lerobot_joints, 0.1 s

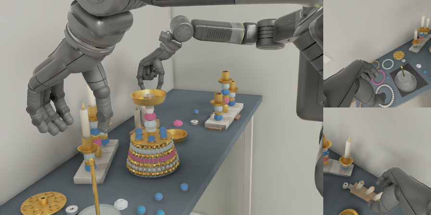R joints 62 51 -59 91 57 -64 40, 573 -268 179, 0 15 -99, 100 -1 -1, 28, tips 15 17 124, 15 77 126, 6 43 74, -10 40 66, -22 39 60. L joints 48 116 -43 120 113 -50 13, 328 434 336, 0 -20 -98, -100 0 0, 47, tips 15 -16 124, 21 -78 126, 4 -78 125, -12 -78 122, -27 -80 109. Torso joints 364. Base. Camera 13 841 518, 40 -86 -32, -91 -41 -5
{"right_j1.pos": 62.3, "right_j2.pos": 50.7, "right_j3.pos": -59.0, "right_j4.pos": 91.2, "right_j5.pos": 56.9, "right_j6.pos": -64.5, "right_j7.pos": 40.1, "right_grip.pos": 29, "right_thumb_x.pos": 15.1, "right_thumb_y.pos": 16.9, "right_thumb_z.pos": 124.2, "right_index_x.pos": 14.9, "right_index_y.pos": 76.5, "right_index_z.pos": 125.7, "right_middle_x.pos": 6.3, "right_middle_y.pos": 43.3, "right_middle_z.pos": 74.5, "right_ring_x.pos": -10.2, "right_ring_y.pos": 40.1, "right_ring_z.pos": 66.2, "right_little_x.pos": -21.6, "right_little_y.pos": 39.3, "right_little_z.pos": 59.6, "left_j1.pos": 48.3, "left_j2.pos": 116.5, "left_j3.pos": -42.7, "left_j4.pos": 119.5, "left_j5.pos": 112.8, "left_j6.pos": -50.0, "left_j7.pos": 12.7, "left_grip.pos": 49, "left_thumb_x.pos": 15.3, "left_thumb_y.pos": -15.7, "left_thumb_z.pos": 124.3, "left_index_x.pos": 20.9, "left_index_y.pos": -78.2, "left_index_z.pos": 125.5, "left_middle_x.pos": 4.1, "left_middle_y.pos": -78.1, "left_middle_z.pos": 125.4, "left_ring_x.pos": -12.4, "left_ring_y.pos": -78.3, "left_ring_z.pos": 121.7, "left_little_x.pos": -27.4, "left_little_y.pos": -80.3, "left_little_z.pos": 109.3, "t1.pos": 363.7, "forward.pos": 0.0, "left.pos": 0.0, "turn_left.pos": 0.0}

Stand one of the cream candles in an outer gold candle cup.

{"right_j1.pos": 62.6, "right_j2.pos": 47.6, "right_j3.pos": -58.7, "right_j4.pos": 84.4, "right_j5.pos": 64.1, "right_j6.pos": -60.0, "right_j7.pos": 26.4, "right_grip.pos": 29, "right_thumb_x.pos": 14.4, "right_thumb_y.pos": 16.9, "right_thumb_z.pos": 124.2, "right_index_x.pos": 14.9, "right_index_y.pos": 76.7, "right_index_z.pos": 125.7, "right_middle_x.pos": 6.3, "right_middle_y.pos": 43.3, "right_middle_z.pos": 74.6, "right_ring_x.pos": -10.5, "right_ring_y.pos": 40.2, "right_ring_z.pos": 65.7, "right_little_x.pos": -21.3, "right_little_y.pos": 39.3, "right_little_z.pos": 59.5, "left_j1.pos": 48.3, "left_j2.pos": 116.5, "left_j3.pos": -42.6, "left_j4.pos": 119.5, "left_j5.pos": 112.8, "left_j6.pos": -50.0, "left_j7.pos": 12.7, "left_grip.pos": 50, "left_thumb_x.pos": 15.4, "left_thumb_y.pos": -15.5, "left_thumb_z.pos": 124.3, "left_index_x.pos": 20.9, "left_index_y.pos": -78.4, "left_index_z.pos": 125.6, "left_middle_x.pos": 4.1, "left_middle_y.pos": -78.2, "left_middle_z.pos": 125.3, "left_ring_x.pos": -12.4, "left_ring_y.pos": -78.1, "left_ring_z.pos": 121.7, "left_little_x.pos": -27.4, "left_little_y.pos": -80.1, "left_little_z.pos": 109.3, "t1.pos": 363.7, "forward.pos": 0.0, "left.pos": 0.0, "turn_left.pos": 0.0}
